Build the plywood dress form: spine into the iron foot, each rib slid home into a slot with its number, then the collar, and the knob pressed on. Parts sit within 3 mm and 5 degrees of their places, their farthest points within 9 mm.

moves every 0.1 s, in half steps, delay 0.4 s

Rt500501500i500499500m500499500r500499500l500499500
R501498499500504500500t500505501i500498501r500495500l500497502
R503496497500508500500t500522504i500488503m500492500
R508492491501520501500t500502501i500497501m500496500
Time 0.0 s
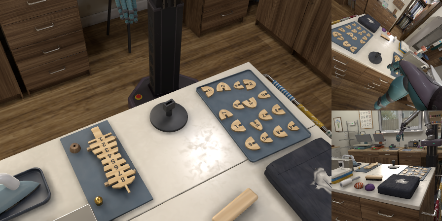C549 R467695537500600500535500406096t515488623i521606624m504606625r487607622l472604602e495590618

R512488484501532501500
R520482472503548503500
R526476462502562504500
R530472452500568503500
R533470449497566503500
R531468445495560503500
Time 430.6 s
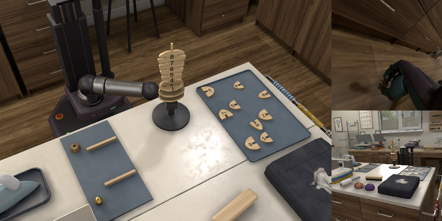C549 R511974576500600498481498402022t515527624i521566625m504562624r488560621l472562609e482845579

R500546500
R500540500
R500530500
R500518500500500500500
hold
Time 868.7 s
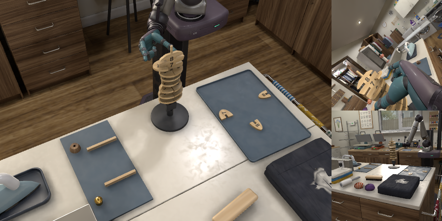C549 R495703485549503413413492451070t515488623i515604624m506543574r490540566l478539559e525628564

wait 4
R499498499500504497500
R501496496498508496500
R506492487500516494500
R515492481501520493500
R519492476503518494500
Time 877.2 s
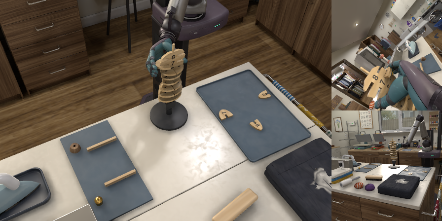C549 R504703471544501410410495456096t515490623i521603624m504600626r488600622l472600605e530629561

Rt500513503
Ri499487503
Rt500514503
Rt500515503i499486503
Rt500516503
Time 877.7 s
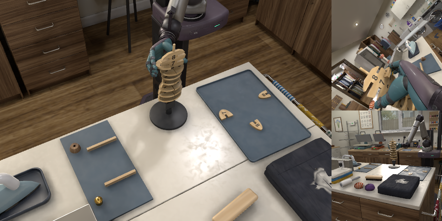C549 R504703471544501410410495456096t515490623i521603625m504600626r488600622l472600605e530629561

Rt500517503i499485503
hold
Rt500517503i499484503
Rt500518503i500483503
hold
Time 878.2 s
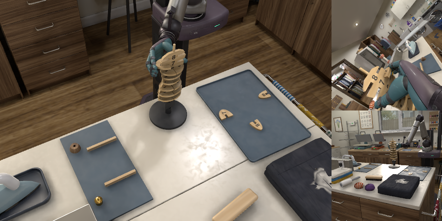C549 R504702471544501410410495456096t515490624i521603625m504600626r488600622l472600605e530629561

Rt499519503i499482503
Rt499520503
hold
R501500499t499515503i499487503m500507499r500507500l500505497
R498500509t499503498i499500497m500519492r500514495l500512492
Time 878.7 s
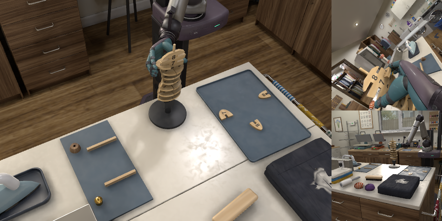C549 R504702471544501410410495456096t516490624i522603625m504600626r488600622l472600605e530629561

R492500517t498495495i499502496m500516493l501512492
R490500523t500491494i499506494m500510495r500509495
R487498526t498490494i499508495r500507496l500504497
R482498538t498491496i500511496l499504496
R477498547t501493498i501509498
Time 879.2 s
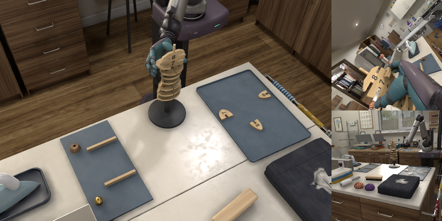C549 R503702471544501410410495456096t515491623i521603624m504608623r488608621l472604602e530629562

R473500554
R473498554
R476498548
R482498538
hold
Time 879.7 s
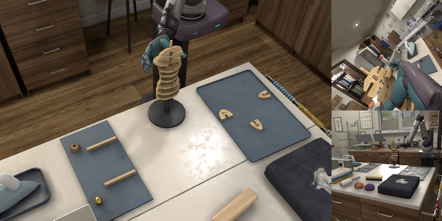C549 R501702477544501410410495456096t513478616i520616617m504618618r488619614l473613596e528628564

R495500512
hold
hold
hold
R495496503503496500500t500502502i500495504m500494504r500494504l499492506
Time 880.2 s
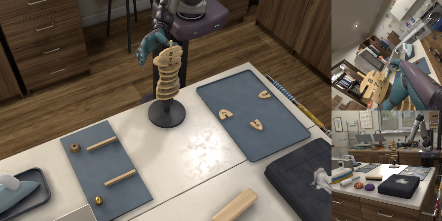C549 R497702485544501410410495456096t515476616i521618616m504618618r488619614l473613596e526627567

R490492505506492503500t500512507i500489507m500488507r500488507
R484488512510482504500t500510506i500492506m500494503r500494504l499497502
R478486518516476503500t500508502i500497500r500495503l500499500
R478488521516476503500t500503501i500496502m500497502r500497502l500499501
R481490521514480502500t500508502i500494502m500498501
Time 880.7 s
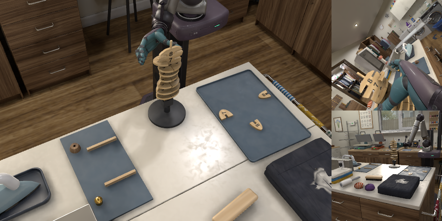C549 R497702485545502411411495455096t515477617i521615619m504615621r488616617l472608600e526627567

Rt500520505i500488504m500494501
R495498509t501532504i499482504m500492500
Rt500495498i500504499m500501500
Rt500482497i501513497m500503501
Rt500479496i501514496
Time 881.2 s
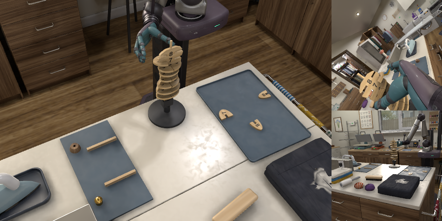C549 R494700489556510418418498443096t515491624i521604625m504607624r488608622l472604602e525625573

Rt500491498
hold
hold
hold
hold
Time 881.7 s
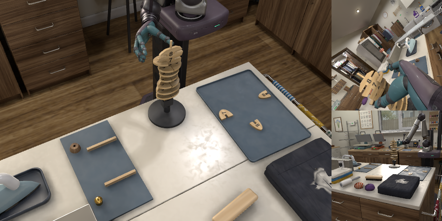C549 R493700489558511419419498442096t515491624i521602625m504607625r488607622l472604602e525625575

hold
B500497500
B500487500
B500473500
B500458501
B500447501
B500440501
B500438500
B500440501
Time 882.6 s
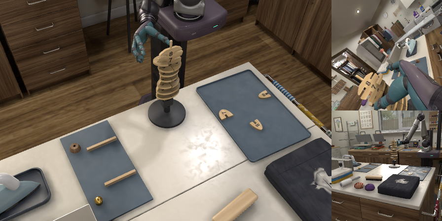C549 R490700487557511419419498442096t515488623i521602626m504606625r488607622l472604602e520625572

B500446501
B500456501
B500468500
B500483500
hold
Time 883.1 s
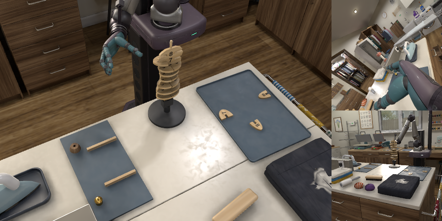C549 R463700471558511419419498442096t515488623i521602626m504606625r488607622l472604602e495625557

hold
hold
R497500500
hold
hold
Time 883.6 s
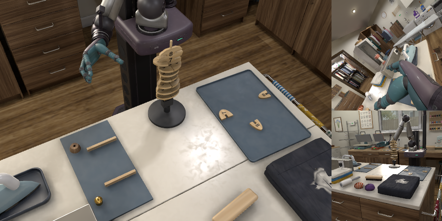C549 R451700464558511419419498442096t515488623i521602626m504606625r488607622l472604602e482624550

hold
hold
hold
hold
hold
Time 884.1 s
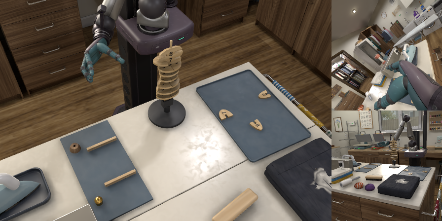C549 R452700464558511419419498442096t515488623i521602625m504606625r488607622l472604602e482625549

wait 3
R509498502501496501500
R519496503503488503500
R537492504503476505500
R554488506503464508500
R568486505505448512500
R578482506504436517500
R575480506503428521500
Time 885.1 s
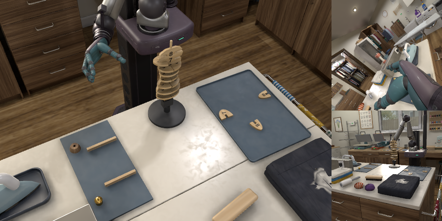C549 R453700464560512421421498439096t515488623i521602625m504606625r488607622l472604602e482624550

R571480505501424523500
R564480504497422521500
R557480503494420522500
R551480503490420520500
R547480502488420519500
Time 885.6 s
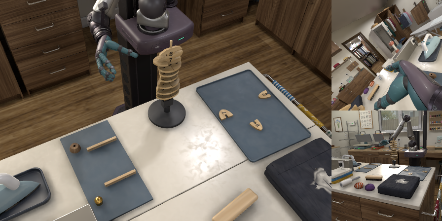C549 R467697466583521448448493415096t515488623i521602625m504606625r488607622l472604602e482624551

R543480503484422518500
R540482504484424515500
R537486506482430511500
R534492507485440508500
R530498508488456505500
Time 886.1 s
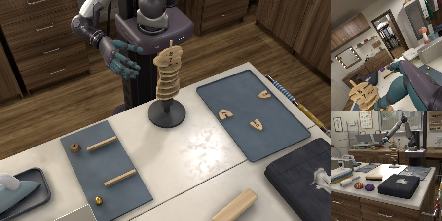C549 R478694468594532494499485401096t515488623i521602625m504606625r488607622l472604602e480627542

R526502510492472503500
R519502509494484500500
hold
hold
hold
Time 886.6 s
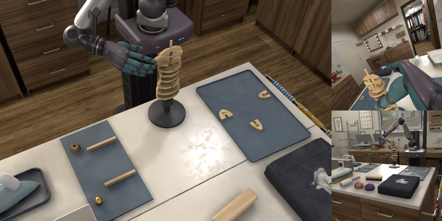C549 R485692470587540528540477411096t515488623i521602625m504606625r488607622l472604602e477632532

hold
hold
hold
R502498504
hold
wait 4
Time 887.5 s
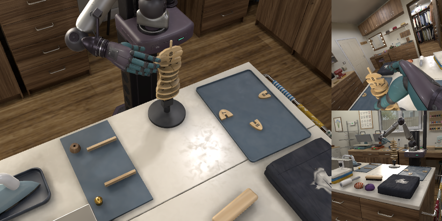C549 R487693471586541532544475414096t515488623i521603625m504606625r488607622l472604602e477632531

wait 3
Rm500498500
Ri498503499m500481498r499492502l500498501
Ri496503499m500452484r500463496l501479506
Ri495502499m501444460r501439471l506446496
Rm502463454r503447446l508440468
Ri498500500r501475452l505462455
Rm501498488r500496476l501491465
Rm500499496r501500497l500500487
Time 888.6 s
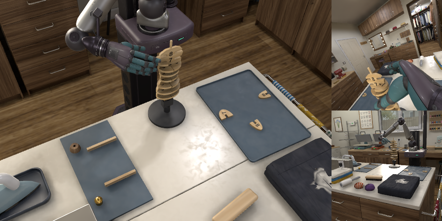C549 R487693471586541532544475414091t515487623i519605624m504581622r487592623l472597606e478632531

Rr501500498
Rl501500498
Rr500500498
hold
Rl500500499
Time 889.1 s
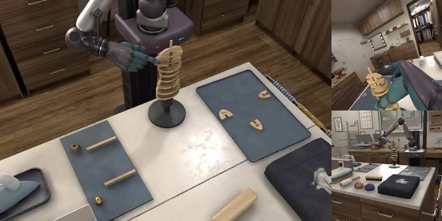C549 R487693471586541532544475414072t515488623i515606624m506544575r490540569l479538563e478632531

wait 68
Rt500516502i500490502
Rt500518502i500489502
Rt500515501i500486501
Rt500511500i500489500
Rt500512500i500490500
Rt500506500i500490500
Rt500504500i500491500
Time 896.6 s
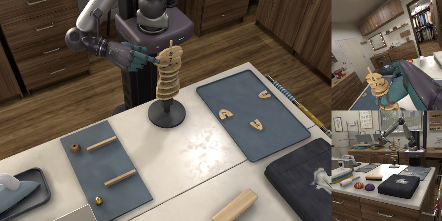C549 R487693471586541532544475414055t515500625i515597626m506543574r490540567l479539560e478632531

Rt500502500i500496500
Ri500497500
Rt500498500
Rt500506499i500491499m500500499r500501499l500501499
Rt500502500i500499500m501500500
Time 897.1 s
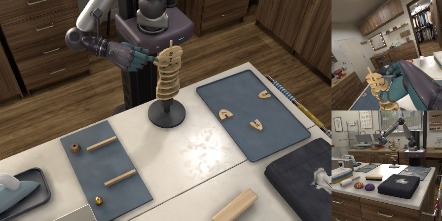C549 R487693471586541532544475414033t515514625i515579626m506543574r490540567l479539560e478632531

hold
Rm500500501
hold
hold
R507502504
